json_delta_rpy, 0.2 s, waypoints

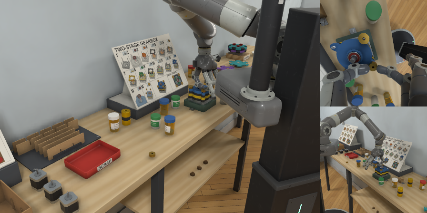R 498 22 110, -10 -2 -99, -97 -23 10, 17, tips 0 -22 158, 30 97 175, 0 17 160, -30 104 172. Base. Camera -662 644 647, 85 -29 -44, -32 -95 1

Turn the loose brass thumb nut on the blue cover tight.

{"arm": {"position": {"x": -0.6, "y": -0.8, "z": -0.9}, "rotation": {"roll": 0.0, "pitch": 0.0, "yaw": 2.8}, "grip": 0.12, "thumb": {"thumb_x": 0.0, "thumb_y": -1.5, "thumb_z": 0.0}, "index": {"index_x": 0.0, "index_y": 3.4, "index_z": -1.2}, "middle": {"middle_x": 0.0, "middle_y": 1.5, "middle_z": 0.0}, "ring": {"ring_x": 0.0, "ring_y": -0.4, "ring_z": 0.2}}}
